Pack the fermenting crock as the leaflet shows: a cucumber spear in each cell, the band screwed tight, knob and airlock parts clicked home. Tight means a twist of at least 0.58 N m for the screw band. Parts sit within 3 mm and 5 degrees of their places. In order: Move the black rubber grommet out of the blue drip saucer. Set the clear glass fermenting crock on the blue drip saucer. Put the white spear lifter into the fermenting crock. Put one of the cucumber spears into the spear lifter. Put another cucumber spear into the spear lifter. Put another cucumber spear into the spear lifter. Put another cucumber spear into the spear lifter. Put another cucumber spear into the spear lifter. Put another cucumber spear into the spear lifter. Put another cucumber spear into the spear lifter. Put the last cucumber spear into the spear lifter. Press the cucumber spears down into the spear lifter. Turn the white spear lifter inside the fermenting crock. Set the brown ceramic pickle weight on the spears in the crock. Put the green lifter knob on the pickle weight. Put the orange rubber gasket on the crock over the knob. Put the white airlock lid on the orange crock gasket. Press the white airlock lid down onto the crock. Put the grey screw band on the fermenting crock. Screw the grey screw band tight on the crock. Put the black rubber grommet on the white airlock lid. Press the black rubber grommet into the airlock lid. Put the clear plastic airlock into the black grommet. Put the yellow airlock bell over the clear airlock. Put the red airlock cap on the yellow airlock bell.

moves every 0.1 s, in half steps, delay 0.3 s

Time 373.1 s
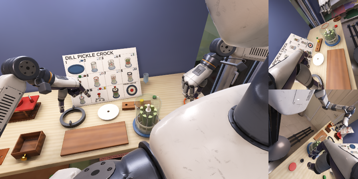C539 R555606365500600501410501457012t515525625i524551626m506553625r490540566l479539560e657568361 L438603356500600500430500428072t516512623i515395624m506456574r490460566l479461560e406588268

R368500503t500505500
R380502501t500506500l500500499e378496550
R415510502t500506500e417500529
R454520501t500506500i501504501e460502513
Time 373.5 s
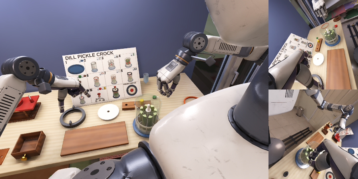C539 R528602366501600500410501457000t515533624i523546624m506551625r490540566l479539560e632567382 L438603356500600500430500428072t516512623i515395624m506456574r490460566l479461560e406588268

R485522501t500507500e487506503
Rt500507498i500501500m500497499r500500499e500506500
Rt501509496i500499499m500496498r500500497l501500498
Rt501510496i499498499l501500497
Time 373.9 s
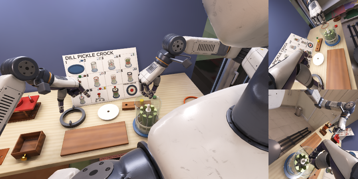C539 R513604366501600500410501457000t515538625i523547625m506551625r490540566l478539559e614567389 L438603356500600500430500428072t516512623i515395624m506456574r490460566l479461560e406588268

Rt502514495i499497498m499495497r500500497
Rt502518493i498495497m499493496r500500497l501500497
Rr500500497
Rm499494497r500500497l500500498
